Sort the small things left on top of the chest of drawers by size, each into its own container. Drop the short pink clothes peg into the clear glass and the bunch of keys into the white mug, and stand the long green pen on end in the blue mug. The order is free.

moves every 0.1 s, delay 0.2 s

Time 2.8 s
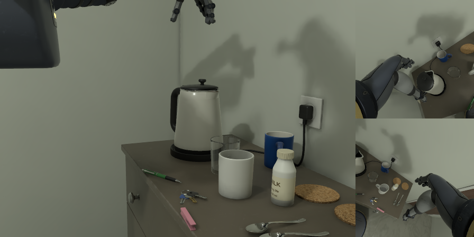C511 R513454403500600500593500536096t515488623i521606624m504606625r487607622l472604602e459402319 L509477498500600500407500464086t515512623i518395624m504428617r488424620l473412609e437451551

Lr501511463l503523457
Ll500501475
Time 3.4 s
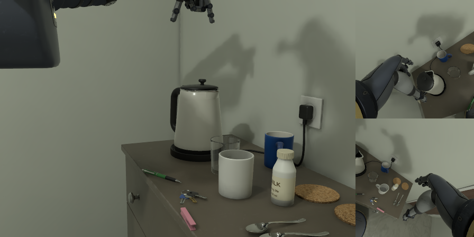C511 R513454403500600500593500536096t515488623i521606624m504606625r487607622l472604602e459402319 L509477498500600500407500464072t515512623i515395624m506457575r490460567l479462561e437451551

L499503498t500494502i500512502
L498509492t500488501i500517498l500500499
L498517485t500489501i500515496
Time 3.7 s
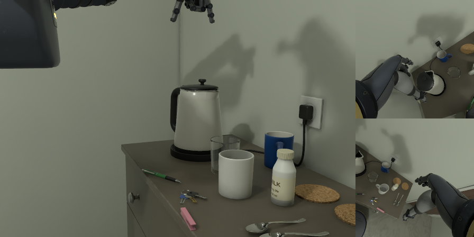C511 R513454403500600500593500536096t515488623i521606624m504606625r487607622l472604602e459402319 L509478498500600500407500464065t515509624i515402625m506457574r490460566l479461560e437451551

L497525478t500490499i500512487
L496531473t500491495i500505493
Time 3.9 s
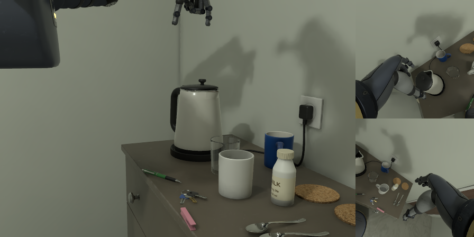C511 R513454403500600500593500536096t515488623i521606624m504606625r487607622l472604602e459402319 L508483494500600500407500464051t515501625i515413621m506457574r490460566l479461560e439452550

L496536469t500489488i500503493
L496538467t500496493
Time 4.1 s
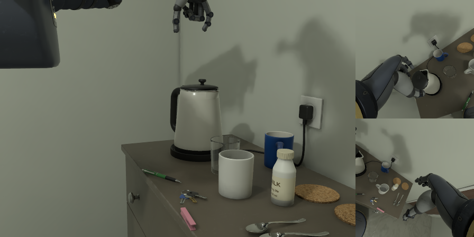C511 R513454403500600500593500536096t515488623i521606624m504606625r487607622l472604602e459402319 L508488489500600500407500464043t515496623i515418615m506457574r490460566l479461560e442455548

L495539467t499497493i500501498e524514484
L495540467t499497499i500503499
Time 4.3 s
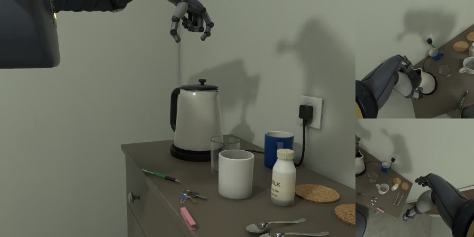C511 R513454403500600500593500536096t515488623i521606624m504606625r487607622l472604602e459402319 L507496482500600500407500464037t516490616i515418613m506457574r490460566l479461560e447458545

L495540467t500499498i500501500
L496539468t500500498i500499500
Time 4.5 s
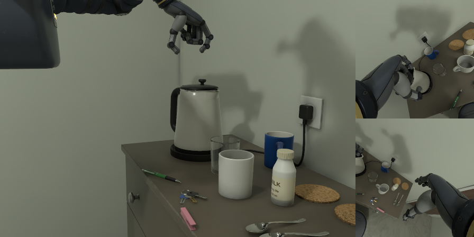C511 R513454403500600500593500536096t515488623i521606624m504606625r487607622l472604602e459403319 L506505475500600500407500464036t515489614i515419612m506457574r490460566l479461560e453462541

L496539468t500500497
L496540468i500499500
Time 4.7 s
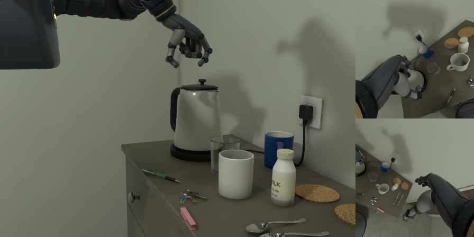C511 R513454403500600500593500536096t515488623i521606624m504606625r487607622l472604602e459403319 L505514468500600500407500464035t515488613i515420612m506457574r490460566l479461560e458467537

L497541468e519524474
L497541469e517523472
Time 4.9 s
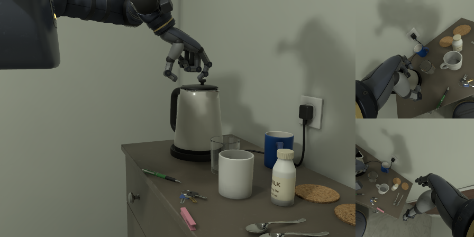C511 R513454403500600500593500536096t515488623i521606624m504606625r487607622l472604602e459403319 L504523461500600500407500464035t515488611i515419612m506457574r490460566l479461560e463473531

L497540469e514526472
L497540469e512527470
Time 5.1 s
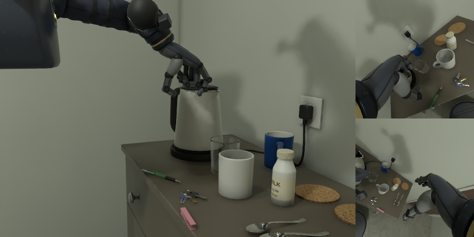C511 R513454403500600500593500536096t515488623i521606624m504606625r487607622l472604602e459402319 L504532454500600500407500464035t515488611i515419612m506457574r490460566l479461560e467478525

R500500500 L498541470e509527470
L499542470e506528471
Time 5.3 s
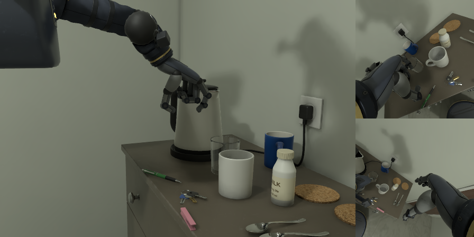C511 R513454403500600500593500536096t515488623i521606624m504606625r487607622l472604602e459402319 L503543445500600500407500464035t515488611i515419612m506457574r490460566l479461560e470484518

L499542471e504526470
L500541473e502524471
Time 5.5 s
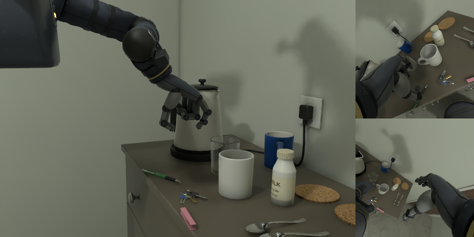C511 R513454403500600500593500536096t515488623i521606624m504606625r487607622l472604602e459402319 L503552439500600500407500464035t515488611i515419612m506457574r490460566l479461560e471490511

L502539477e500522474
L503534482
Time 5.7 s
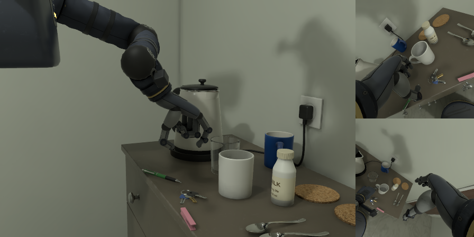C511 R513454403500600500593500536096t515488623i521606624m504606625r487607622l472604602e459402319 L503562433500600500407500464035t515488611i515419612m506457574r490460566l479461560e472495504

L503527488
L504520493
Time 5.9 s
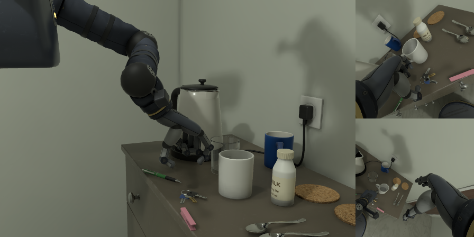C511 R513454403500600500593500536096t515488623i521606624m504606625r487607622l472604602e459402319 L504569429500600500407500464035t515488611i515419612m506457574r490460566l479461560e471500499

L503513498
L502507499e495508500
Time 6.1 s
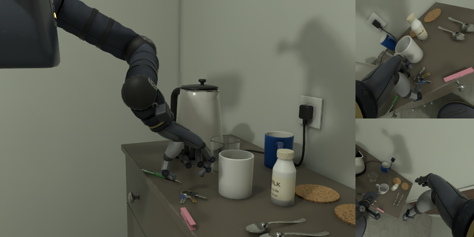C511 R513454403500600500593500536096t515488623i521606624m504606625r487607622l472604602e459402319 L505572428500600500407500464035t515488611i515419612m506457574r490460566l479461560e471502497

Le494510502
L500501500
